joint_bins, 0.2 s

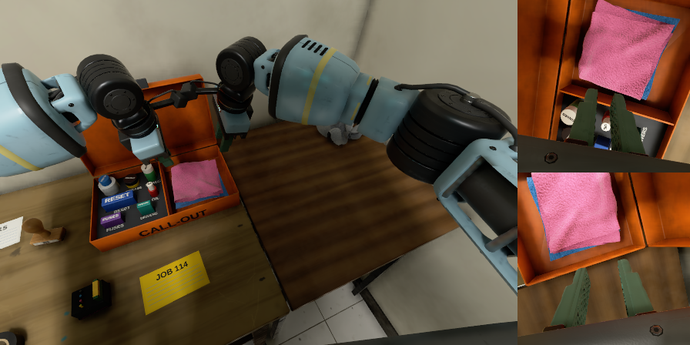R joints 113 6 -83 63 85 -75 -49, 627 38 937, 17 28 -94, 94 23 24, 31. L joints 109 36 -79 96 73 -86 -15, 586 166 934, 26 -6 -96, -93 -29 -24, 15. Torso joints 406. Base. Head -6 49. Camera 192 -7 1308, 66 -7 -75, -10 -100 0

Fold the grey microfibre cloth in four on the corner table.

130 144 124 140 131 132 148 75 128 128 128 128 128 128 128 35 128 128 128 128 128 128
